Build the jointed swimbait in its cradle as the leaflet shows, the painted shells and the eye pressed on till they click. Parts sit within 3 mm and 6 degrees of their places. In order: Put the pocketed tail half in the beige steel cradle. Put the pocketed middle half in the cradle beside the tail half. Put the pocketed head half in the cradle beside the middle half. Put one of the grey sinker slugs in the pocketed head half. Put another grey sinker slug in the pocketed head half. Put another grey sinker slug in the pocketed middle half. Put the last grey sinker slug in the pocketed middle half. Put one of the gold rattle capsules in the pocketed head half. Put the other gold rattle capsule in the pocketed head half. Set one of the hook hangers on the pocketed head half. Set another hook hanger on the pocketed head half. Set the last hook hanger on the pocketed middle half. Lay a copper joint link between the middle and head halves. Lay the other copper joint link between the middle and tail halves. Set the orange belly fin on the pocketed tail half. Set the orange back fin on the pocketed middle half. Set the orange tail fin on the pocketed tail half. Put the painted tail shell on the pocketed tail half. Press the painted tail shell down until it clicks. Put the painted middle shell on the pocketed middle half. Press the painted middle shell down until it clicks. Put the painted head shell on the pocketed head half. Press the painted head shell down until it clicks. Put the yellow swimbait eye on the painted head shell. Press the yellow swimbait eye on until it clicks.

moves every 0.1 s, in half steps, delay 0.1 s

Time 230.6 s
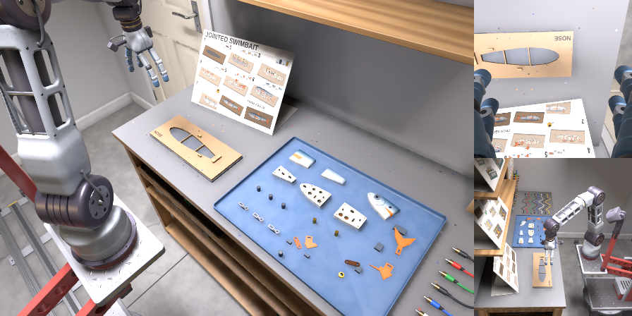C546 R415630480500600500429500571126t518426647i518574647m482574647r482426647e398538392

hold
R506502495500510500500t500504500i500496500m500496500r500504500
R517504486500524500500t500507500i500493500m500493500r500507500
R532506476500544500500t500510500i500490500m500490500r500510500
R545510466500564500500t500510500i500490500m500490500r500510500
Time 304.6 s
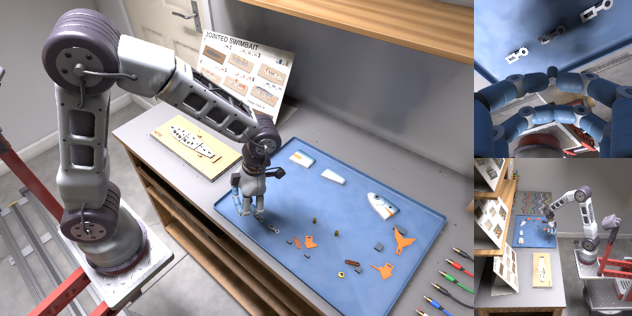C546 R488680377477597493529500404006t519489631i518511631m482506629r482494630e433555371

R430500606501516501500
R432500606501514501500
R432500606501514501500
R432500606501516501500
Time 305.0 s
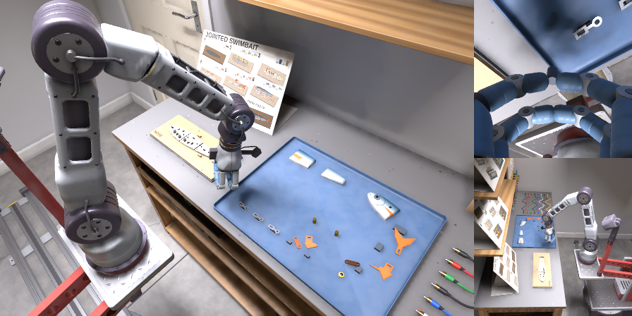C546 R473679400477597494519499402006t519489631i518511631m482506629r482495629e425553377

R431500608503516500500
R431500608503516500500
R431500608501516501500
R432500606503516503500
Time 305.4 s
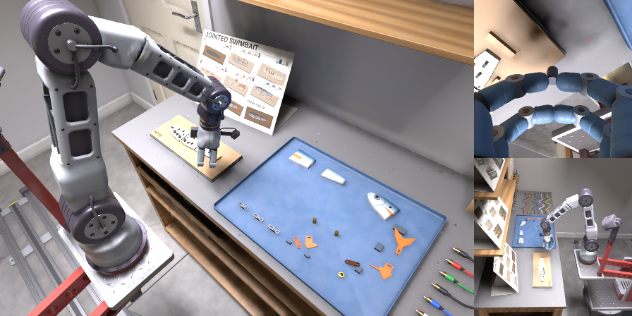C546 R456679426476597497506499400006t519489631i518511631m482506629r482495629e419553383

R432500606503516503500
R432500606501516501500
R434500605501516501500
R441508593503514500500
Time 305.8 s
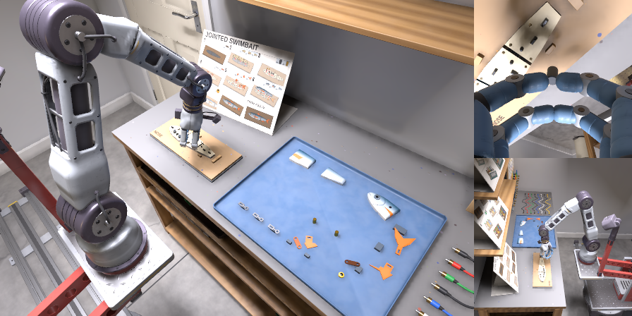C546 R443679446476597500496499400006t519489631i518511631m482506629r482495629e416554392

R453520576503512500500
R467532553501508501500
R485536528
R495528510
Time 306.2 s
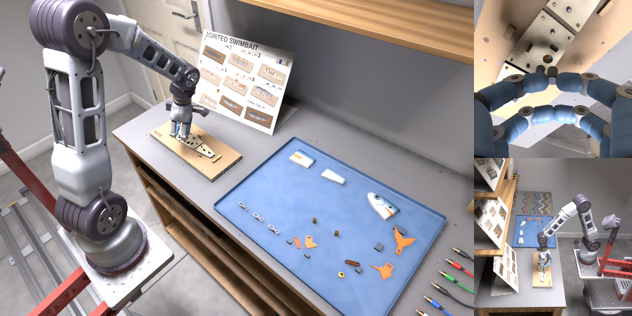C546 R433684462476597502488499401006t519489631i518511631m482506629r482495629e415557401

hold
hold
hold
R501504501501500499500
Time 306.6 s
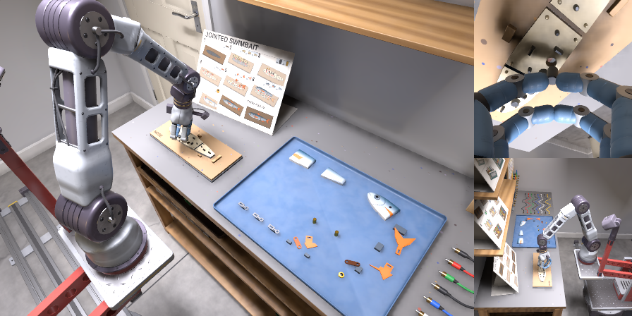C546 R432686463475597503488500401006t519489631i518511631m482506629r482495629e416558404

R501508501
R501510501500500497500
R503510500
R501512501
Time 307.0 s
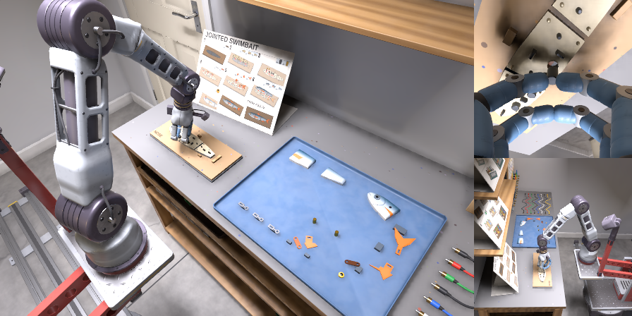C546 R433688463477597503488500401006t519489631i518511631m482506629r482495629e416558404

R500512500
R500510500
R500508500
R500508500
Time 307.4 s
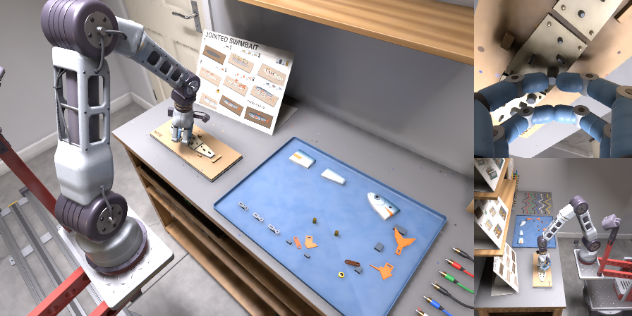C546 R433690464477597503488500401006t519489631i518511631m482506629r482495629e417559406

R500508500
R500508500
R500506500
hold
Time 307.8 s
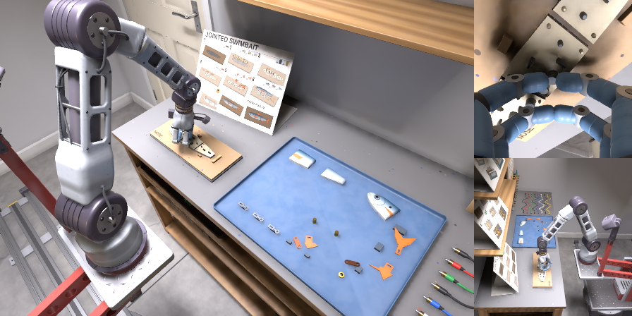C546 R433692463477597503488500401006t519489631i518511631m482506629r482495629e418560407

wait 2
Rt500503498i500494497m500496498r500504498
R500498500t500501500i500499500m500499500r500501500
R500496500t500499500i500501500m500501500r500499500
R500494500
R500490500t500498500i500502500m500501500r500499500
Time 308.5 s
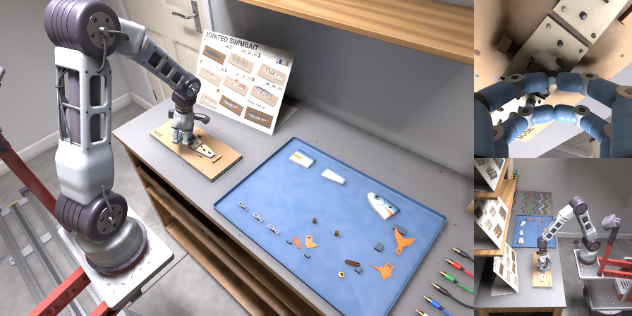C546 R433692463477597503488500401006t519489631i518511631m482507630r482494630e418560407

R500484500t500497500i500504500m500505500r500494500
R503472497t500495500i500506500m500508501r500491501
R507462493i500504500
R528454474t500498499
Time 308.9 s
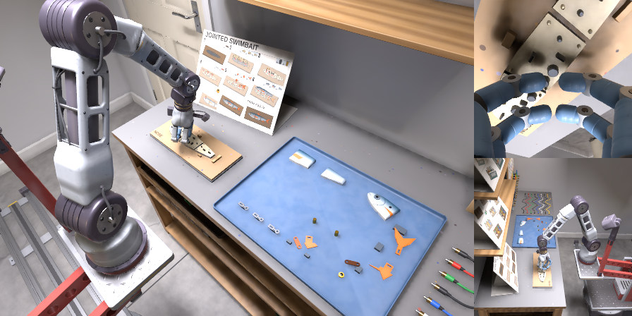C546 R433688463477597503488500401013t519485631i518514631m482511630r482489630e416558404

R553456454m500502500
R573474435500498500500r500499500
R586492425m500501500
R591500421
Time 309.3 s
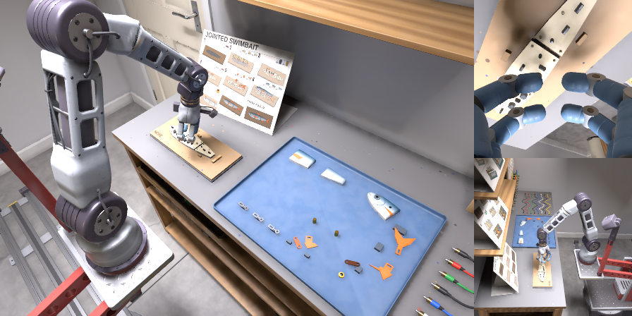C546 R441680456477597504488501401017t519483631i518516631m482516631r482484631e417555396

R591500418
R591500418
R592502420499498499500
R592502420
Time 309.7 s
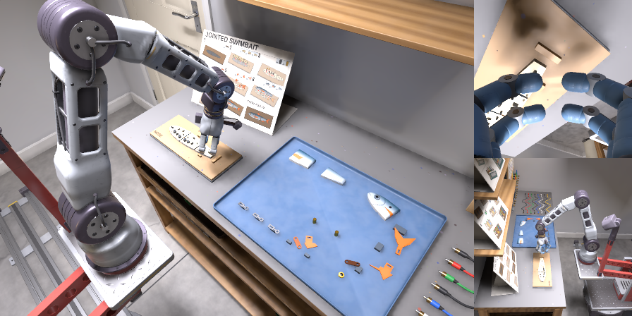C546 R460679439477597504488501401017t519483630i518516631m482516631r482484631e424555389

R592500420
R591500418497498500500
R591502421
R591502421
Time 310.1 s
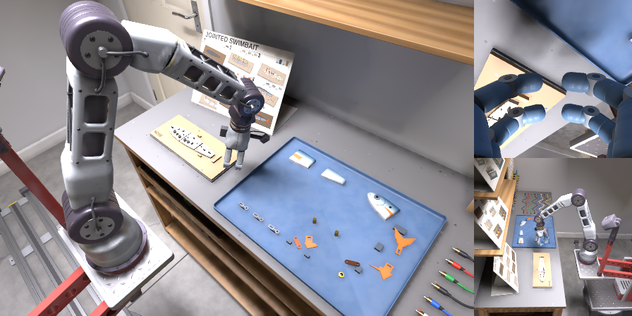C546 R482679420476597503490501401017t519483630i518516631m482516631r482484631e433557385

R592500420
R592500420
R592500420500498500500
R592500420
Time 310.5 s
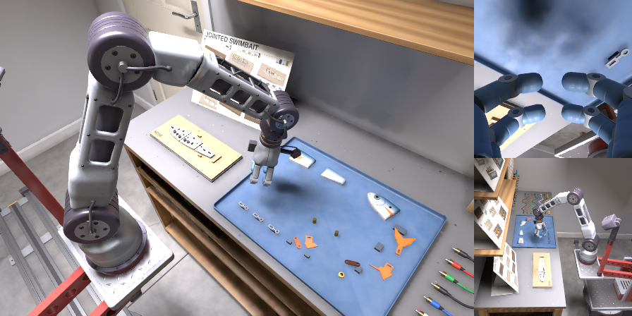C546 R500679404476597503490500401017t519483630i518516631m482516631r482484631e445562379

R589502420
R586502423
R582506427
R567520440499498499500
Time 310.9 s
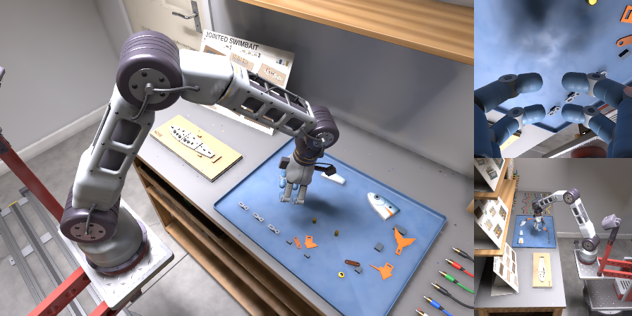C546 R522680385476597503491501400017t519483630i518516631m482516631r482484631e457569373

R550536457
R528540477
R512536492
R503520500
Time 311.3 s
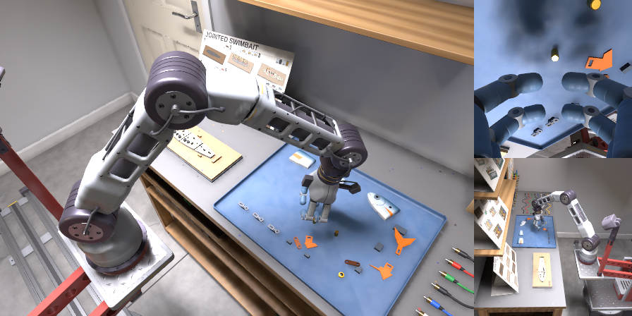C546 R533686375476597503491500400017t519483630i518516631m482516631r482484631e467576369

hold
hold
hold
R497516497
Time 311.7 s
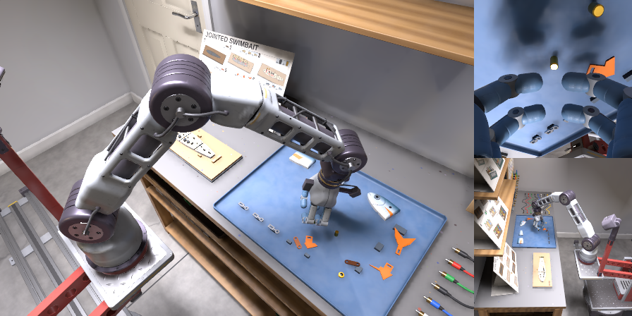C546 R533688375476597502492500400017t519483630i518516631m482516631r482484631e468577369

R494532497499502501500
R496536498
R499528501
R500516500
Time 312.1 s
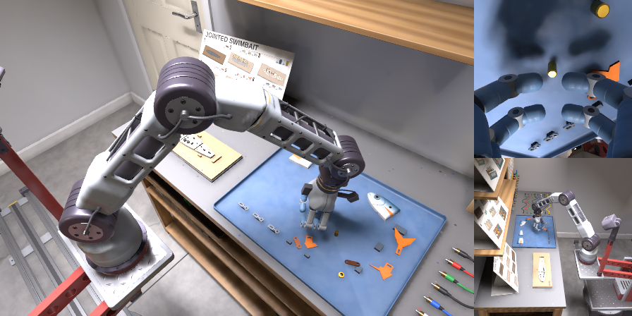C546 R532694375476597502491500400017t519483630i518516631m482516631r482484631e470579369

hold
hold
hold
Rt500504500i500496500m500496500r500504500
Rt500505500i500495500m500495500r500505500
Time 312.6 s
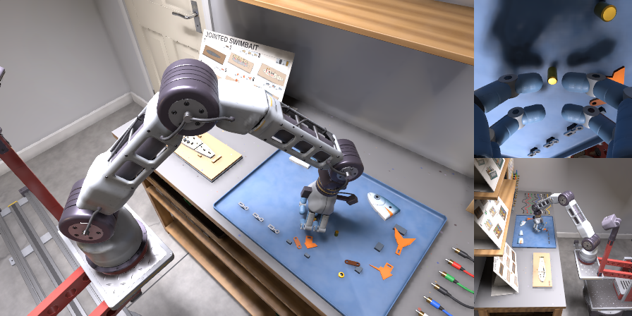C546 R532696375476597502491500400017t519483630i518516631m482516631r482484631e471580369

Ri500495500m500495500r500505500
Rt500504500i500495500m500495500r500506500
Ri500495500m500495500r500505500
Rt500501500i500497500m500495500r500506500
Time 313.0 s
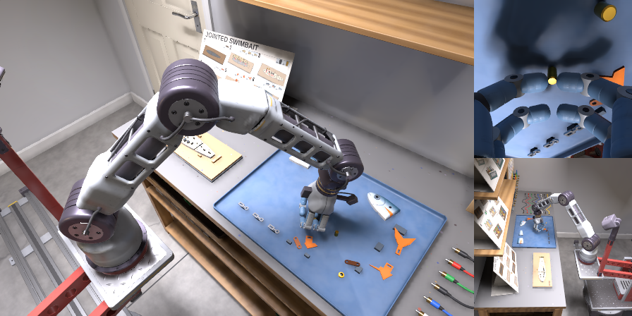C546 R532696375476597502491500400007t519488630i518511631m482511631r482489631e471580369

Rt500498500i500500499m500495500r500505500
Rt500501499i500497498m500498499r500502499
Rt500504497i500494496m500496496r500504496
R500500500t500504498i500494497m500496496
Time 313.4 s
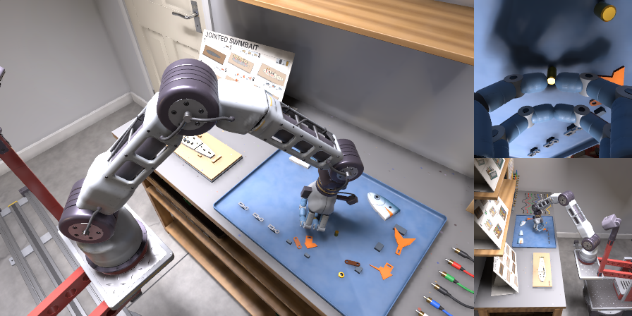C546 R532696375476597502491500400006t519488631i518510631m482507631r482494632e471580369

Rt500504498i500494498m500496497r500505497
Rm500495498
Rt500505498i500492496r500505497
Rm500494497r500506497
Rt500506497i500491495m500493496r500507496
R500490500
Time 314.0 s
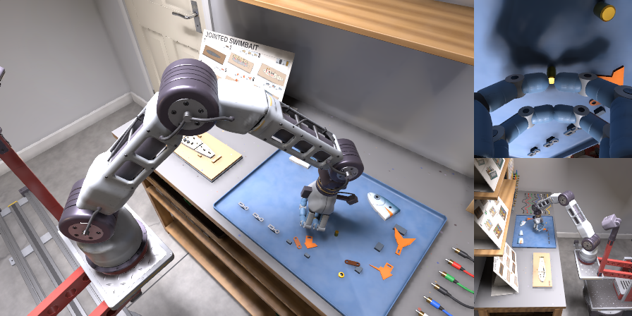C546 R532695375476597502491500400004t519489630i518509631m482506630r482494630e470580369

R500472500
R493446507500496500500
R479426519500490500500
R457432542500480500500
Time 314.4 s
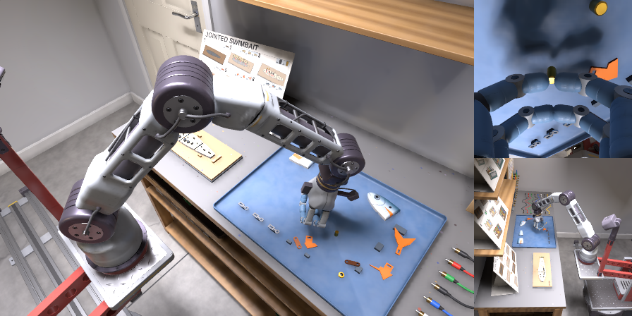C546 R532689375476597502492500400004t519489630i518509631m482506630r482494630e468577369

R432462568501470501500
R415488585501464501500
R412496587500460500500
R412498587500460500500
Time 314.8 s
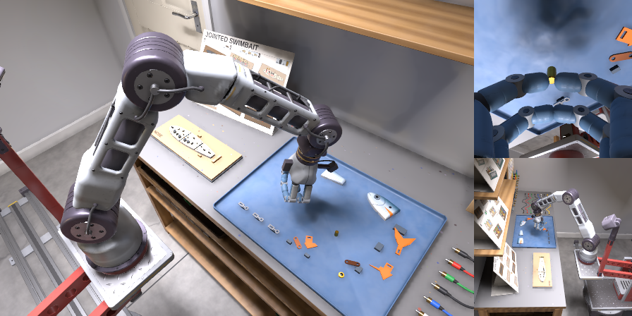C546 R521680386476597498508500400004t519489630i518509631m482506630r482494630e456568376

R410498589500460503500
R409498587501460501500
R409498587501460501500
R410498589501460501500
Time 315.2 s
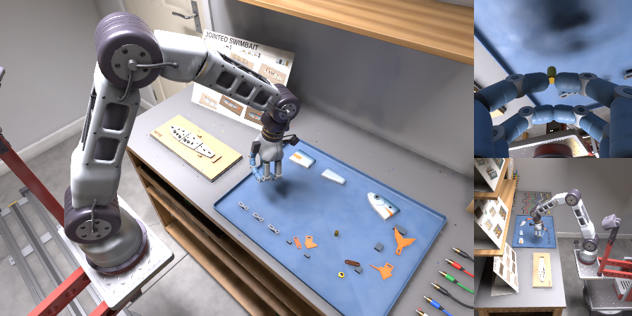C546 R499680407478597490541500409004t519489630i518509631m482506630r482494630e443562385

R410500589501460501500
R409500587500460500500
R410498589500460500500
R410498589501462501500
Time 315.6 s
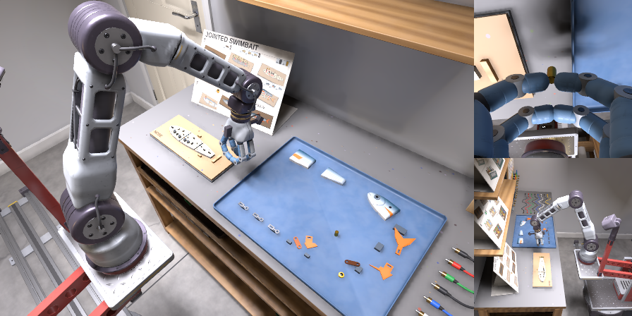C546 R480679426482597483567499426004t519489630i518509631m482506630r482494630e432559393

R410498586501462501500
R410500586501460501500
R409500587501460501500
R410500589500460503500
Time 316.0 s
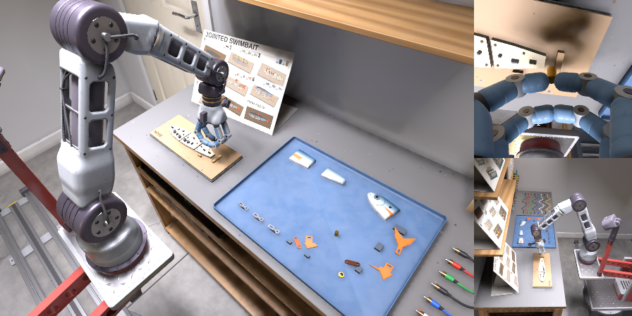C546 R460679444488597479586499449004t519489631i518509631m482506630r482494630e423558400

R410498589500460503500
R410500586501462501500
R412498584501462501500
R421506576501466501500
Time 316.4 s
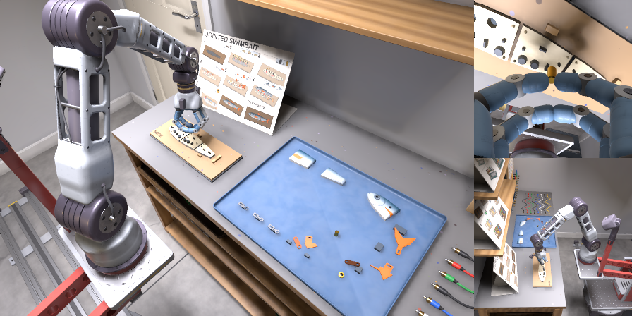C546 R443679461494597476596500473004t519489631i518509631m482506630r482494630e414560410

R435520563501472501500
R457530542501482501500
R479536522501492501500
R493528507501496501500
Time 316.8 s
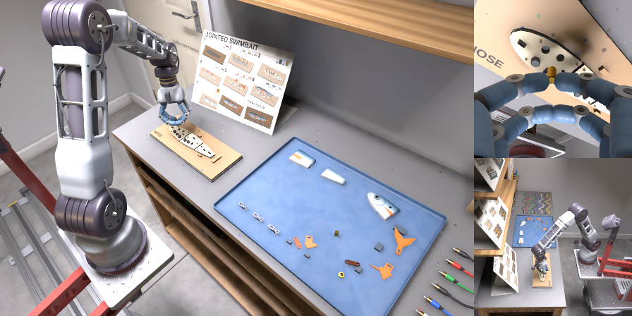C546 R427682477500597475600500498004t519489631i518509631m482506630r482494630e409565420

R499514501
hold
hold
hold
R500504500
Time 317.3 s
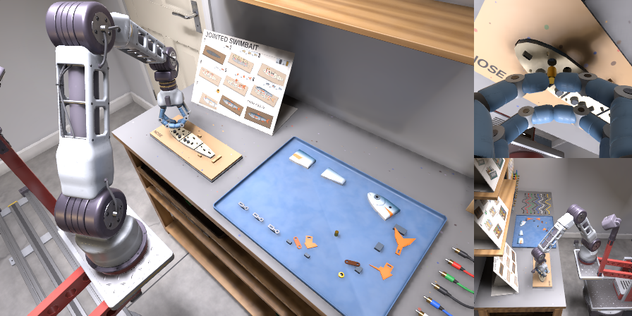C546 R426686478499597475600500500004t519489631i518509631m482506630r482494630e409566422

R501510501
R501512501
R501512501
R500512500
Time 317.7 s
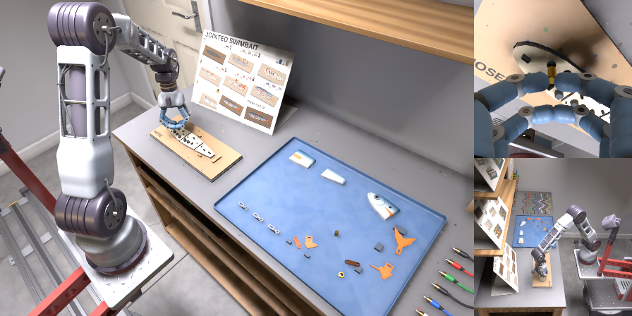C546 R426688478499597475600500499004t519489631i518509631m482506630r482494630e409567423

R500510500
R500508500
R500510500
R500510500
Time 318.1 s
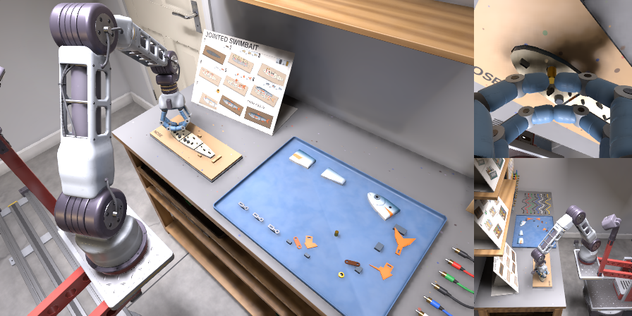C546 R426690478499597475600500499004t519489630i518509631m482506630r482494630e409568424

R500510500
R500506500
R500504500
hold
